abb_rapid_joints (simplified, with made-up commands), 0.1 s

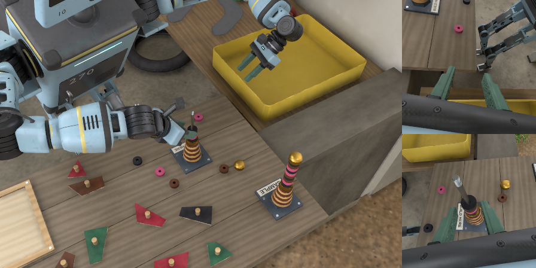R joints 137 25 -104 92 -49 44 -38, 532 45 165, 0 71 -71, 100 1 0, 41. L joints 142 73 -117 87 140 -93 80, 443 389 116, -27 -65 -71, -93 37 1, 48. Torso joints 356. Base. Camera 1081 -412 1033, -46 43 -78, 67 74 1
T_ROB_R: MoveAbsJ [137.4,24.8,-104.1,92.3,-48.8,43.9,-38.3], v10, fine, tool0;
T_ROB_R: g_MoveTo 41.3;
T_ROB_L: MoveAbsJ [142.4,72.7,-117.1,87.2,140.4,-92.6,80.0], v10, fine, tool0;
T_ROB_L: g_MoveTo 47.6;
Set_torso [356.4];
Set_base [0.0,0.0,0.0];

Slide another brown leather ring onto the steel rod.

T_ROB_R: MoveAbsJ [136.9,28.3,-103.4,93.3,-48.5,45.9,-40.3], v150, fine, tool0;
T_ROB_L: MoveAbsJ [142.4,72.7,-117.1,87.1,140.4,-92.6,80.0], v10, fine, tool0;
